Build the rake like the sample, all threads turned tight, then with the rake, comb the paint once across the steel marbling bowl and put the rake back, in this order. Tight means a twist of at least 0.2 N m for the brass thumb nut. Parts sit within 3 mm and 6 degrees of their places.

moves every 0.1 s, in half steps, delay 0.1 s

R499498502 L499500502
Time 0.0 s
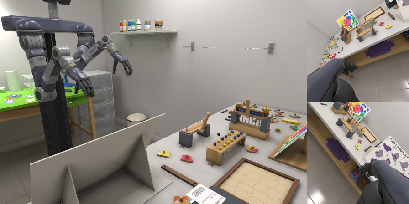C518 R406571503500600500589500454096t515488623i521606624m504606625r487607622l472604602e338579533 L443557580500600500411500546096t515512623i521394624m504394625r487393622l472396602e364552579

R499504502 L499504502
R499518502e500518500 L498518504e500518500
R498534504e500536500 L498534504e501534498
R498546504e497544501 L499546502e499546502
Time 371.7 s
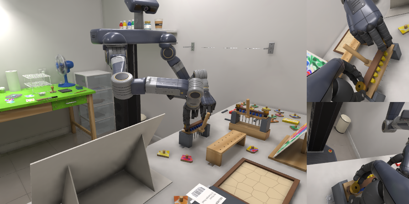C518 R538604474500600500508500600034t515522624i524571625m506571626r490540566l478539559e465550453 L565605500500600500482500598017t515471624i524440626m506439625r490457556l478458551e564587596

Rt500504500i500496500m500495500 L499500502500550500500
R499500502500508500500t500505500m500494500 L499498502500592500500
R499500502498548499500i500495500m500494500e453508492 L501498503498568499500
R499500502500584500500t500504500i500495500m500494499
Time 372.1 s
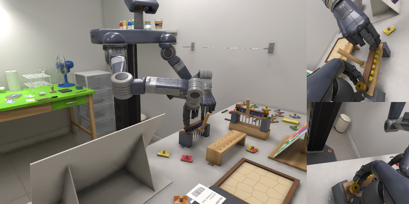C518 R539605475500600500515500599026t515526624i524567625m506567626r490540566l478539559e460551452 L565605500500600500521500598016t516471624i524439626m506439625r490457556l478458551e571582597

R495496502501566498500t500504500i500495500m500494499 L497498501500504500500
Rt500504500i499500500m500494500
R499498502500504500500t500501500i499499500m500499500 L499498502
R501500503t501507498i499496499m500497498r500500499
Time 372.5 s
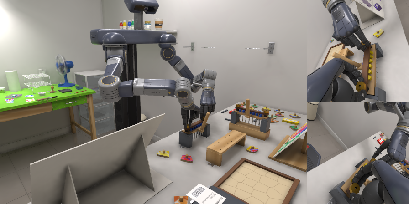C518 R538604475500600500550500587020t515528625i524565626m506562626r490540566l478539559e452553452 L565605500500600500525500597016t517471624i524439626m506439625r490457556l478458551e572581596

Rt501513496i499493498m499495497r500500497l501500497
Rt501515496i499493498m499494497
Rt501512497m500495498r500500497
Rr500500497l501501498 L497498503
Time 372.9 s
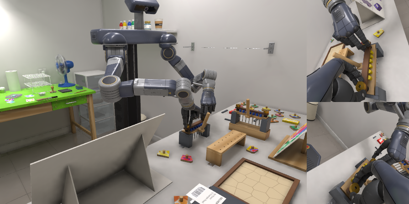C518 R538605475500600500550500587018t515530624i523564625m506561625r490540563l479539556e452553452 L565605500500600500525500597016t517471624i524439626m506439625r490457556l478458551e572581596

R497500503l501501498
Rr500500497l500500498 Lt497483495
Rr500500497l500500498
Rt501514496i499492498m500494498l500500498
Rt501515496r500501497l500501498
